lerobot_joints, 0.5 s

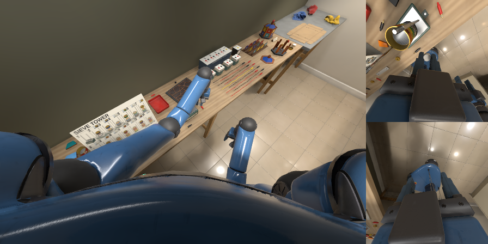R joints 14 -5 119 0 -113 11, 380 -292 99, 0 0 -100, -43 -90 0, 69. L joints -30 45 63 0 -108 20, 596 -80 201, 0 0 -100, -16 -99 0, 19. Torso joints 772. Base. Camera 96 3 840, 48 2 -88, 5 -100 0
{"right_j1.pos": 14.3, "right_j2.pos": -5.3, "right_j3.pos": 118.5, "right_j4.pos": -0.1, "right_j5.pos": -113.2, "right_j6.pos": 11.0, "right_grip.pos": 73, "left_j1.pos": -29.8, "left_j2.pos": 44.6, "left_j3.pos": 63.2, "left_j4.pos": 0.0, "left_j5.pos": -107.8, "left_j6.pos": 20.5, "left_grip.pos": 20, "t1.pos": 771.7, "forward.pos": 0.0, "left.pos": 0.0, "turn_left.pos": 0.0}

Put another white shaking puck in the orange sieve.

{"right_j1.pos": 14.2, "right_j2.pos": -5.3, "right_j3.pos": 118.5, "right_j4.pos": -0.2, "right_j5.pos": -113.2, "right_j6.pos": 11.0, "right_grip.pos": 73, "left_j1.pos": -28.6, "left_j2.pos": 44.7, "left_j3.pos": 63.5, "left_j4.pos": -0.1, "left_j5.pos": -108.3, "left_j6.pos": 18.7, "left_grip.pos": 0, "t1.pos": 771.7, "forward.pos": 0.0, "left.pos": -0.1, "turn_left.pos": 0.0}
